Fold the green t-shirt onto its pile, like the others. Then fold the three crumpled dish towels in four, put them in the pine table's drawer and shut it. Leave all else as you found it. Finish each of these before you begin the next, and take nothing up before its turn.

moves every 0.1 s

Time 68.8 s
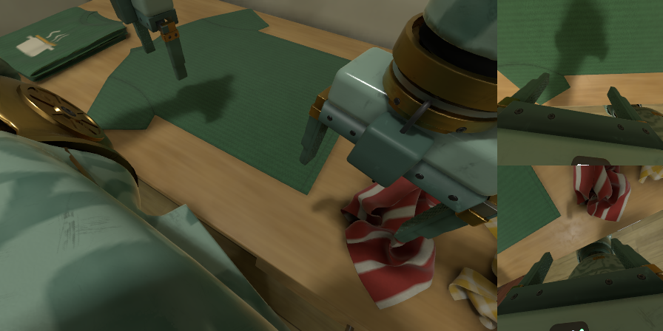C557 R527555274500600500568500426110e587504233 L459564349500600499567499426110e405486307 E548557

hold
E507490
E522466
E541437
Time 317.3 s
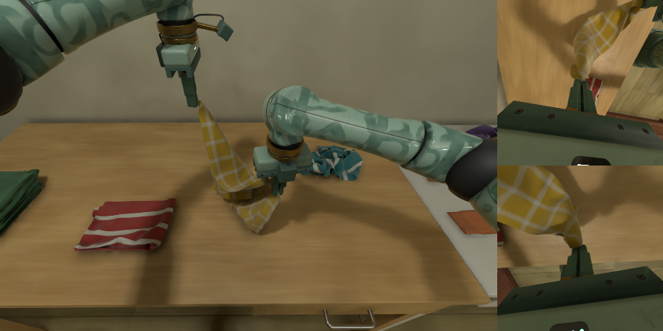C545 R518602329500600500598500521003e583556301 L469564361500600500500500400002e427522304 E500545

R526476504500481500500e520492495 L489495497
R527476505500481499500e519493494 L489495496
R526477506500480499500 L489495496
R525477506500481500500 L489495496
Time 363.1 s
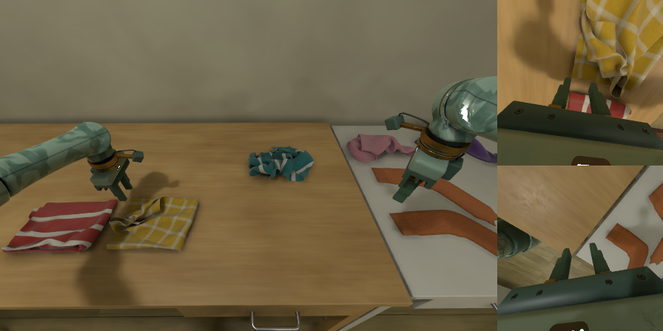C545 R585598323500600500565500576036e628549265 L405638355500600500500500400034e391564286 E500545

L500508502500500501497
L501517504500500501496
L502520504
L502518503500500500500
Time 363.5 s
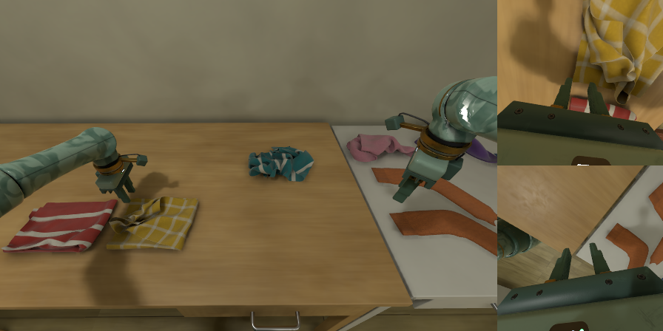C545 R585598323500600500565500576036e628549265 L405644356500600500500500400030e395567288 E500545

L501516502
L500514501500500500500
L500512500
L500510500
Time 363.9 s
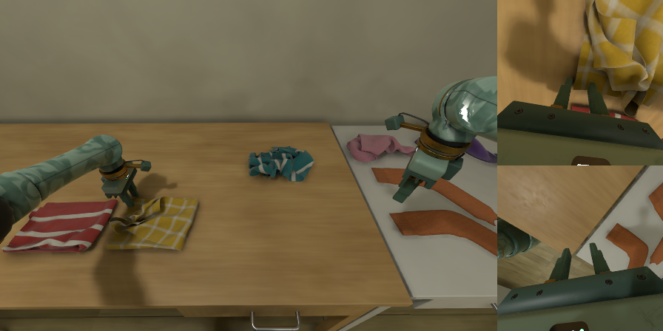C545 R585598323500600500565500576036e628549265 L405650357500600499500499400030e399570289 E500545

L500508500
L500506500
L500503500
hold
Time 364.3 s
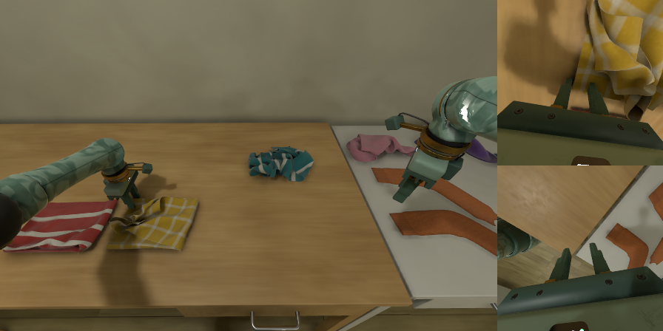C545 R585598323500600500565500576036e628549265 L405652357500600499500499400030e401571290 E500545

hold
L500503498500500500493
L500503497500500500487
L500503497
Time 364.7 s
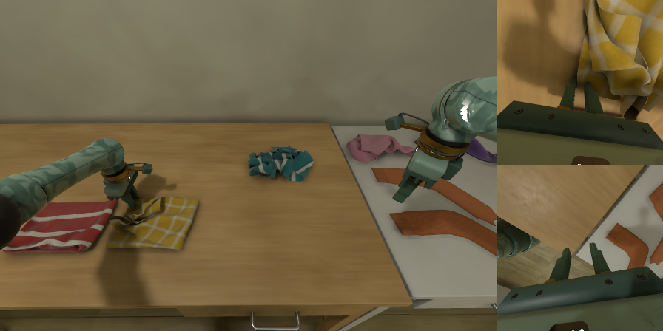C545 R585598323500600500565500576036e628549265 L405652357500600499500499400017e401571290 E500545

L500503497500500500494
L500503496
L499503496499500500497
L499503495
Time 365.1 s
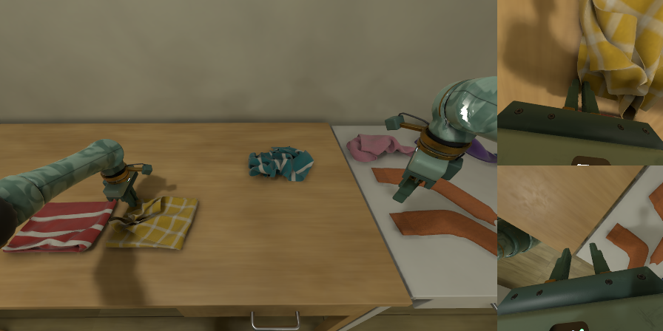C545 R585598323500600500565500576036e628549265 L405652356500600499500499400008e400571289 E500545

L500503496499500500495
L499503495
L499503495
hold
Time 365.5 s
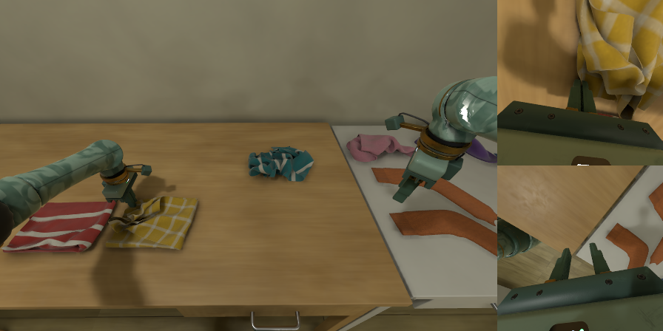C545 R585598323500600500565500576036e628549265 L405652355500600498500498400002e398571288 E500545

hold
L500503498
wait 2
L501491496
L503479494501500500500
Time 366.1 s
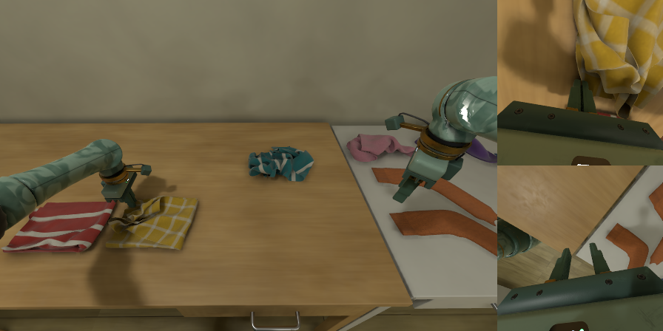C545 R585598323500600500565500576036e628549265 L406650354500600498500498400002e397570287 E500545

L503470495
L504469495
L504469495500500500500e485482495
L504472495
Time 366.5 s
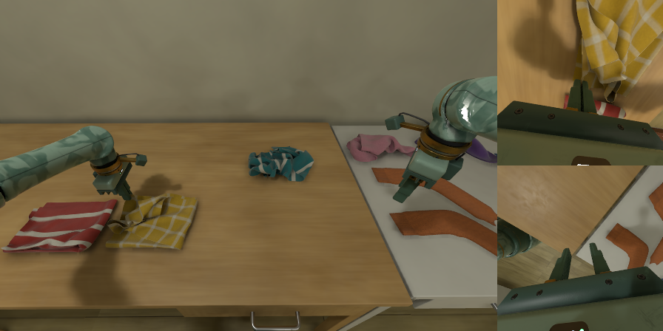C545 R585598323500600500565500576036e628549265 L407637352499600500500500400002e389564284 E500545

L502482496500500499500
hold
L500498500500500500500
hold
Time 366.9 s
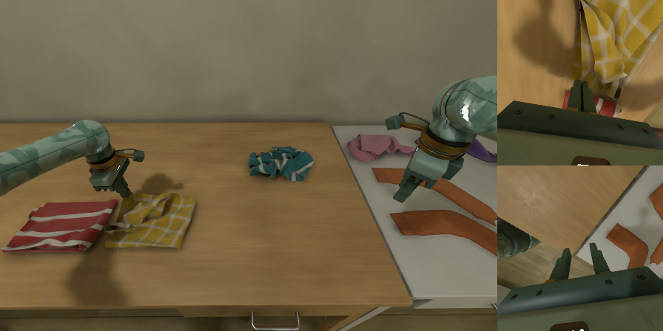C545 R585598323500600500565500576036e628549265 L408634351500600500500500400002e387562284 E500545

hold
hold
hold
L508479495
L515459491
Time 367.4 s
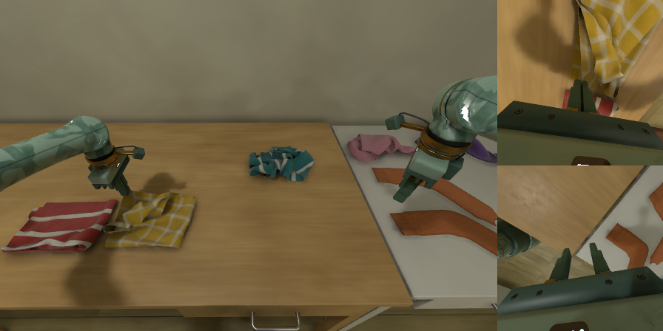C545 R585598323500600500565500576036e628549265 L409631350500600500500500400002e386560283 E500545

L518449488
L519450488
L519451489
L518452490
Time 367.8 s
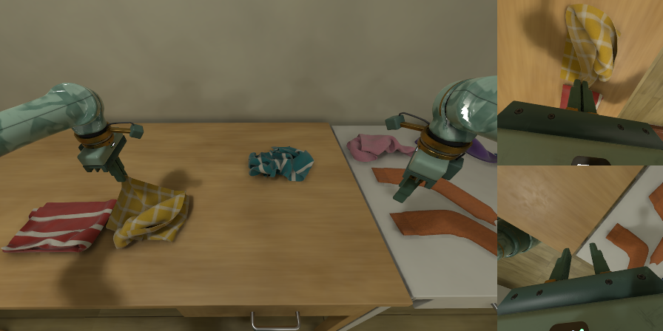C545 R585598323500600500565500576036e628549265 L418608345500600500500500400002e382551282 E500545

L518452490
L519452490
L520452491
L519451491500500499500
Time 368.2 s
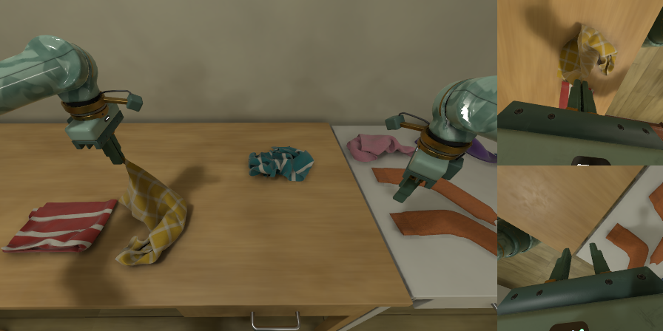C545 R585598323500600500565500576036e628549265 L425587342500600500500500400002e382541283 E500545

L519451491
L519451491
L519453491
L520455492
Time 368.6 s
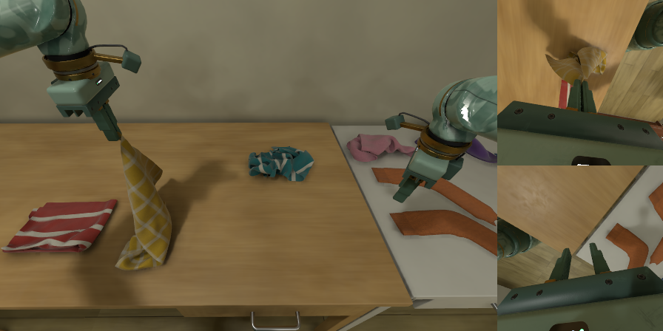C545 R585598323500600500565500576036e628549265 L433567338500600501500501400002e385529284 E500545

L520458493
L521462495
L522466496
L523470497
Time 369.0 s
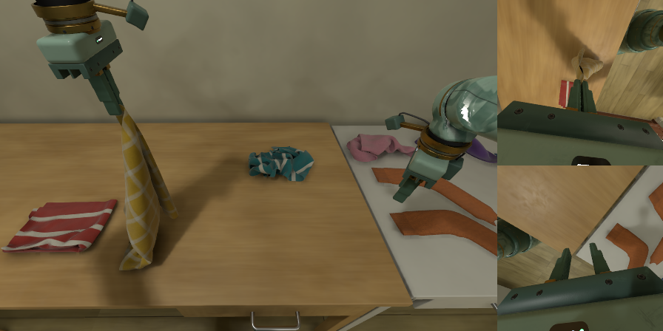C545 R585598323500600500565500576036e628549265 L442552336500600500500500400002e391518286 E500545

L524473497
L525475497
L526478498
L525482499
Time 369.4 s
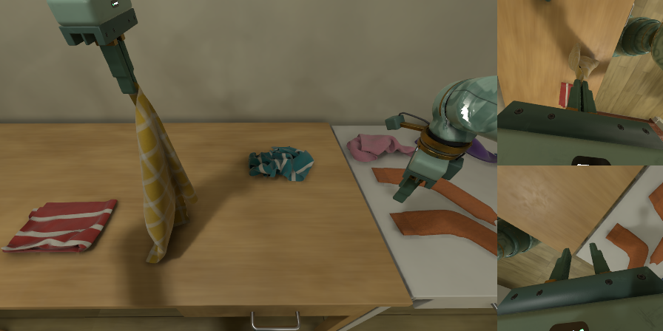C545 R585598323500600500565500576036e628549265 L453542335500600500500500400002e399509289 E500545

L516489499
hold
hold
hold
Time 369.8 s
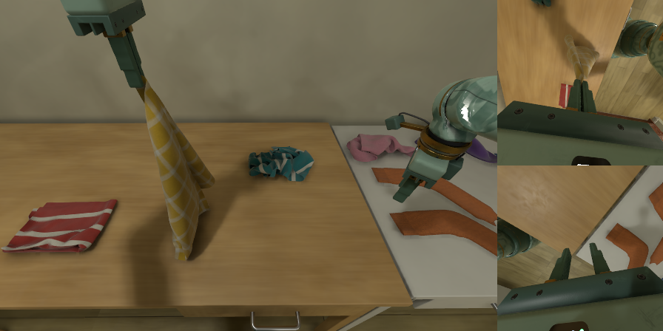C545 R585598323500600500565500576036e628549265 L456540335500600500500500400002e403507289 E500545

hold
hold
hold
hold
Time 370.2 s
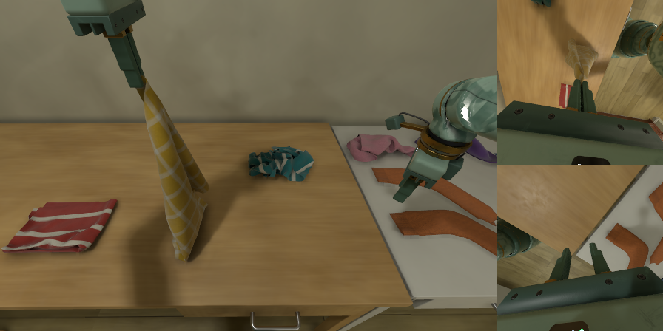C545 R585598323500600500565500576036e628549265 L456540335500600500500500400002e403507289 E500545

hold
hold
hold
hold
